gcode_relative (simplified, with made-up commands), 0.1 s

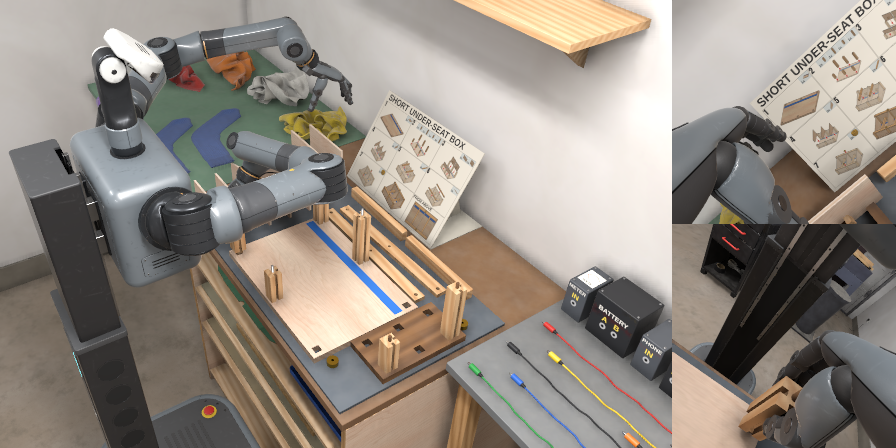R 296 101 106, 0 -1 -100, -100 -2 0, 25, tips 17 24 123, 25 65 125, 6 65 124, -14 43 56. L 694 268 289, 0 1 -100, -100 10 0, 96, tips 17 13 122, 29 -106 123, 6 -107 125, -18 -107 121. Base. Camera -204 -1165 1196, 42 66 -62, 84 -54 1

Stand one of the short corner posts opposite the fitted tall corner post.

T1 G91 G1 X0.0 Y0.2 Z-3.3 A0.0 B0.0 C0.0 S9.9
